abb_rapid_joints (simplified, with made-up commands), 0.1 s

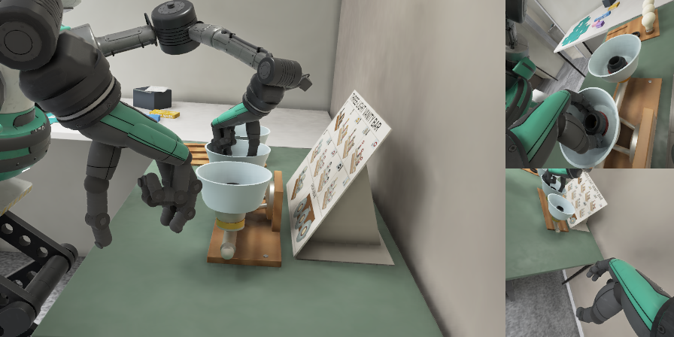R joints 112 100 -74 104 116 -83 -35, 425 -441 232, 1 -1 -100, 74 67 0, 62, tips 14 8 124, 23 85 125, 6 85 126, -10 40 66, -22 39 60. L joints 125 17 -114 75 122 -115 -168, 501 117 133, -1 -1 -100, 75 -66 0, 43, tips 17 -17 124, 24 -75 125, 6 -74 125, -10 -43 56, -22 -42 51. Torso joints 158. Base. Camera 534 -945 457, 0 95 -30, 100 2 6
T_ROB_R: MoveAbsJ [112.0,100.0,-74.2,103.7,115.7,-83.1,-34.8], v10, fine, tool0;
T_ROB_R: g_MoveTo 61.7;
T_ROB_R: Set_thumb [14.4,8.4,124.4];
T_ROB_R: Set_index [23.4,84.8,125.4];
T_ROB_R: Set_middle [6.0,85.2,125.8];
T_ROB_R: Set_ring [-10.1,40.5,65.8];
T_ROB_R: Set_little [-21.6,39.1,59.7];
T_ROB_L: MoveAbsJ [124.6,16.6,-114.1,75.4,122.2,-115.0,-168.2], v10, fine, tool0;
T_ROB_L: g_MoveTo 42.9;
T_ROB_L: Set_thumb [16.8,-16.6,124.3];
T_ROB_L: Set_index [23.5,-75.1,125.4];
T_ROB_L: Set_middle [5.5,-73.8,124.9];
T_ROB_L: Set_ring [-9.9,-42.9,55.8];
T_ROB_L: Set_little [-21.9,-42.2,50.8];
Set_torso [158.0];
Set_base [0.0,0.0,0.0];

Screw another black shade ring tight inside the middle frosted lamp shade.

T_ROB_R: g_MoveTo 61.8;
T_ROB_R: Set_thumb [14.5,8.5,124.4];
T_ROB_R: Set_index [23.4,85.0,125.3];
T_ROB_R: Set_middle [6.0,85.4,125.8];
T_ROB_R: Set_ring [-10.2,40.8,65.2];
T_ROB_R: Set_little [-20.6,39.4,59.9];
T_ROB_L: MoveAbsJ [124.6,16.6,-114.3,75.5,122.2,-115.1,-167.8], v10, fine, tool0;
T_ROB_L: g_MoveTo 28.0;
T_ROB_L: Set_thumb [16.2,-28.6,122.8];
T_ROB_L: Set_index [23.5,-69.5,124.9];
T_ROB_L: Set_middle [5.5,-69.8,123.9];
T_ROB_L: Set_ring [-10.0,-43.1,55.8];
T_ROB_L: Set_little [-21.4,-41.7,51.0];
